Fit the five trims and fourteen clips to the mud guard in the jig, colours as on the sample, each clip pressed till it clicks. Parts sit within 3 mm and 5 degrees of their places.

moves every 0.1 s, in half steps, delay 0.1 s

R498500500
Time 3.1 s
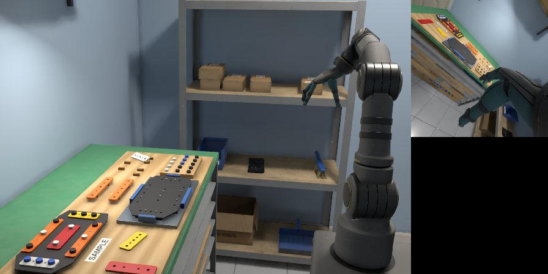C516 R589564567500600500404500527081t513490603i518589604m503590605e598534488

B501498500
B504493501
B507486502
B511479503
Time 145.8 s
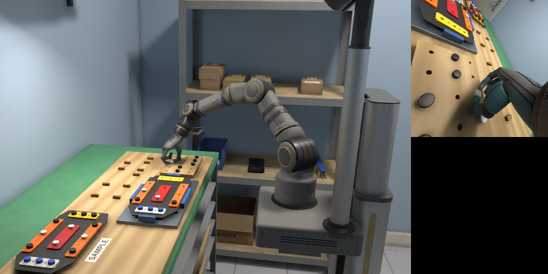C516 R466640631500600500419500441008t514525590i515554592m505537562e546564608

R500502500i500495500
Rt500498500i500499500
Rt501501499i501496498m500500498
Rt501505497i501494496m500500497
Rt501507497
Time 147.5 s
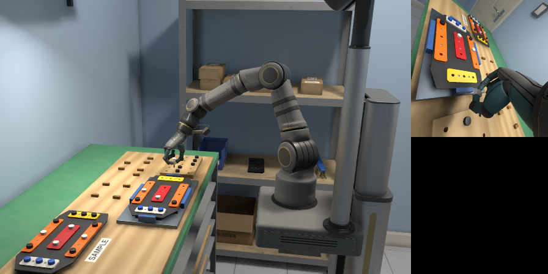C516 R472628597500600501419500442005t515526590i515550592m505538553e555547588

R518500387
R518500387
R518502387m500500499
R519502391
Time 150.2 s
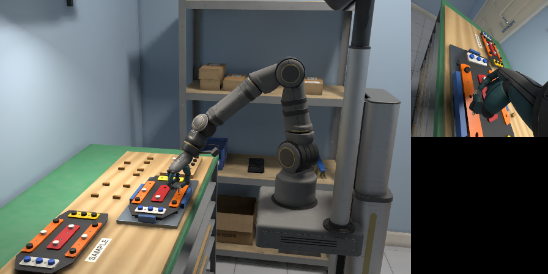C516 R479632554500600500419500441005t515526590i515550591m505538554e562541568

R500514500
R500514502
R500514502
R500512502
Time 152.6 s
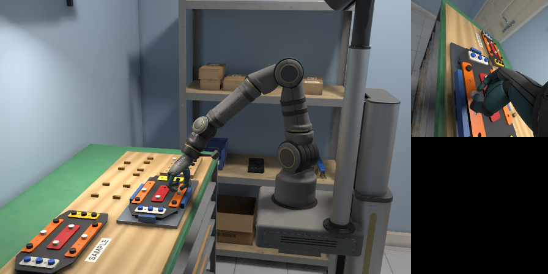C516 R479634554499600500419499441002t514528590i515549592m506537563e562541569

R500504502t500502500i501495499
R500508500t500503500i500496499
R500512500t500504500
R500516500t500504500
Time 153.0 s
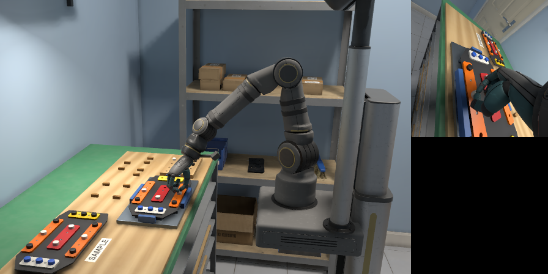C516 R479635554499600500419499441000t514531590i516543591m506537563e561541570

R500518502t500504500
R500522502
R500524502
R500526500
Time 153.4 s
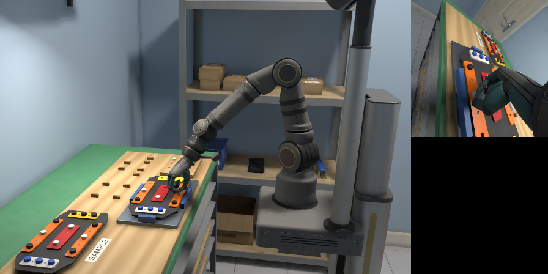C516 R479636554498600500419499442000t514534589i516543590m506537563e560541571

hold
R498524500
Rt501497502i500501502
Rt501499501m500500499
R500522500t501502501i500499501m500500498
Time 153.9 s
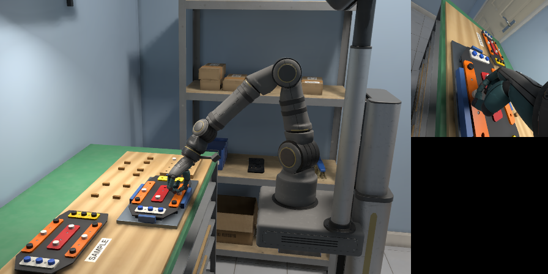C516 R479636554498600500419499442000t514533588i517543588m506537563e560541571

R500506500t500500502i499502502
R500486502t500496503i498507503m499500500
R499476516t500491503i498511503m500500501
R495474538i498510502
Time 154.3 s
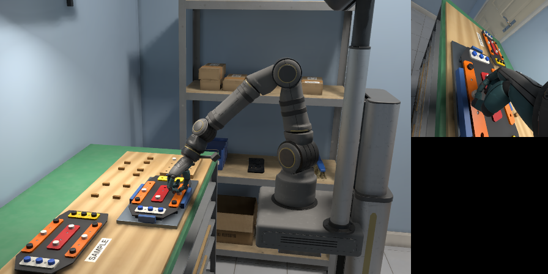C516 R479635554499600500419499441000t514531589i516547590m505537561e560541570

R490478568m500500501
R487482594
R486488613i500501500
R484490621
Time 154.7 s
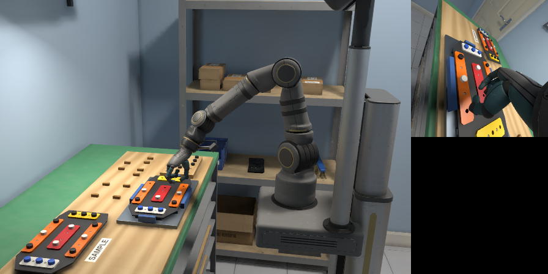C516 R477631567499600500419499441008t514524590i515554591m505537562e561541571

R484494623500500498500
R484496625e480520567
R484500625
R484500625
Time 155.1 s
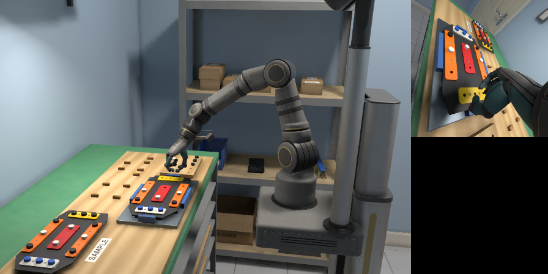C516 R474630589500600500419500441009t514524590i515555591m505537562e558544581

R484502623
R484504623
R484506623
R484508623
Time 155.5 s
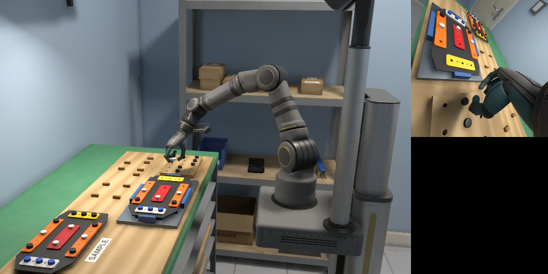C516 R472630612500600500419500441009t514524590i515555591m505537562e554550594

R484512619
R484514615
R487516598502502500500
R489518580
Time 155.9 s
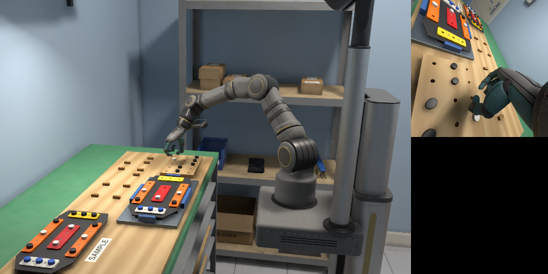C516 R469632633500600499419500441009t514524590i515555591m505537562e548560605

R494518548
R497518522500500500500
R498512506
hold
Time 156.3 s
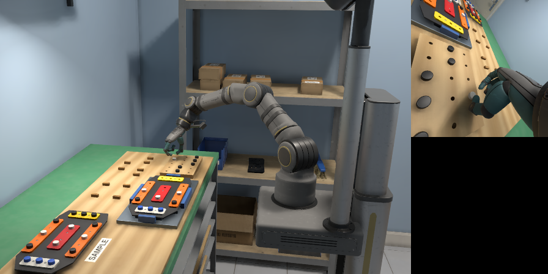C516 R468636642500600500419500442009t514524590i515555591m505537562e545568610

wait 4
R500498498
hold
hold
hold
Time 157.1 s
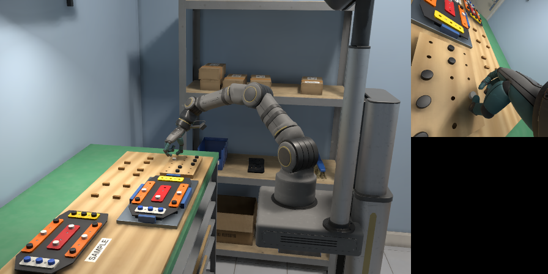C516 R468636642500600500419500442009t514524590i515555591m505537562e545568611

R500514498
R500528498
R500526498
R500516500t500503500i500498500
R500506500t500505500i500495500
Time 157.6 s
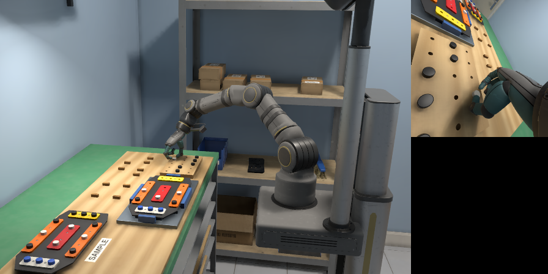C516 R468640641500600500419500442009t514524590i515555591m505537562e544569611

R500504500
Rt500499500i500495500
Rt500499499i500499499
Rt501502498i501496498m500500498
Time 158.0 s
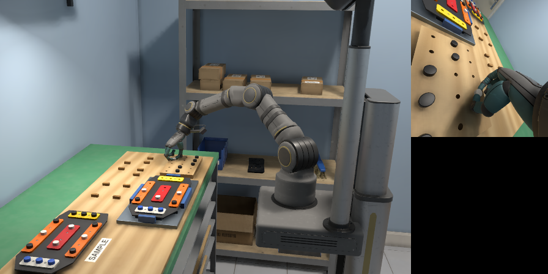C516 R468641641500600500419500442004t514527591i515551592m505537562e544570611

Rt501507497i501495497m500500497
Ri501494497
R500494500t501508497i501493497m500500497
R500466500
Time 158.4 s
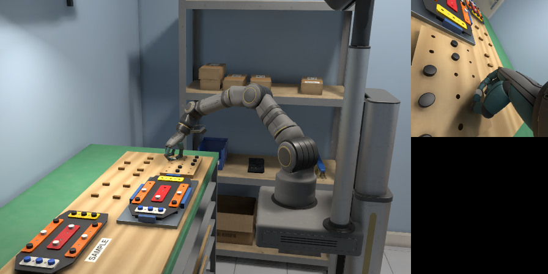C516 R468641641500600500419500442004t515527590i515551591m505537560e544570611

R500438492m500500497
R499438456
R497456412
R496474384m500500498
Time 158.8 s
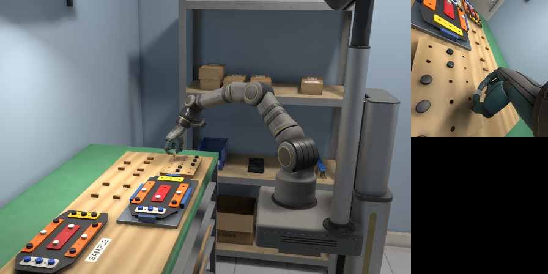C516 R468633639500600500419500442004t515527590i515551592m505537557e546565609

R498484374
R498490372
R498494372m500500498
R498496372
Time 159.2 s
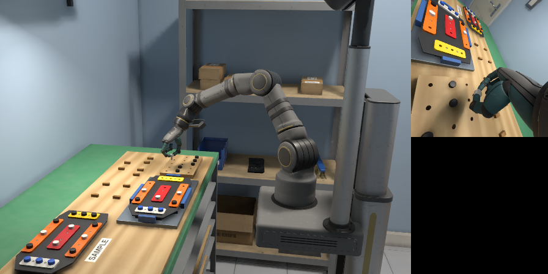C516 R467629617500600500419500442004t515527590i515551592m505537555e550554598

R498496372
R498498374m500501499
R498500374
R498504376
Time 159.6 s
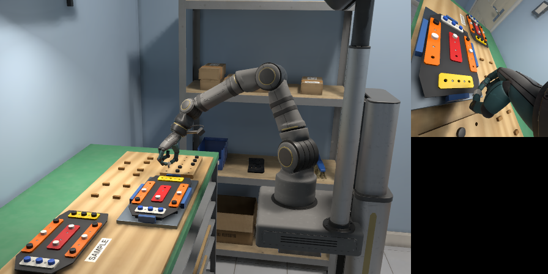C516 R467628594500600500419500442004t515527590i515551592m505537553e553547588

R498506382
R499508400
R500510424
R499512456
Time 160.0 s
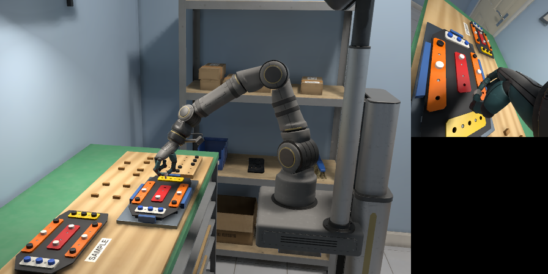C516 R466629572500600500419500442005t515527590i515551592m505538553e553545580

R499512482
R498508496
hold
hold
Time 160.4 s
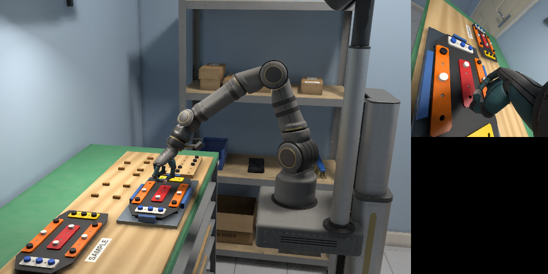C516 R466632566500600500419500442005t515527590i515551592m505538553e553545579

R500500502
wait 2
R500504502
R500510502
R498512502
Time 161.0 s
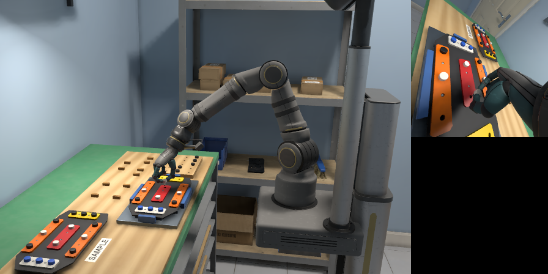C516 R466632566500600500419500442005t515527590i515551592m505538553e553545579

R498514500
R500514500
R500514500
R500512502
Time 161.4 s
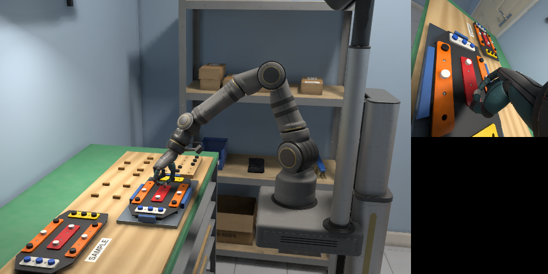C516 R466635566500600500419500442005t515527590i515551592m505538553e551545580

R500510500
R500508500
hold
Rt500507497
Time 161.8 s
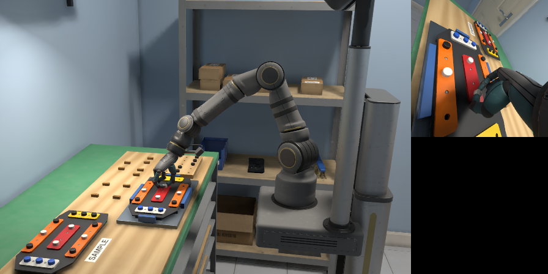C516 R466637566500600500419500442005t515527590i515551592m505538553e551546581

hold
hold
Rt500505498i501495497
Rt500501500i500499500
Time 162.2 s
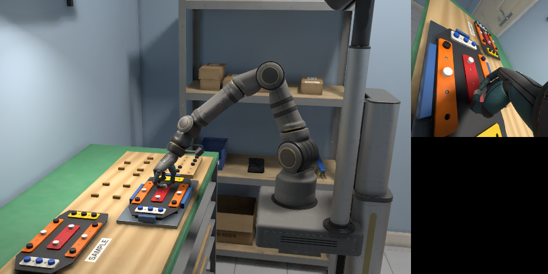C516 R466637566500600500419500442005t515527590i515550592m505538553e551546581

Rt500499500i500501500
Rt500498500i500502500
Rt500498500i500503500
Rt500498500
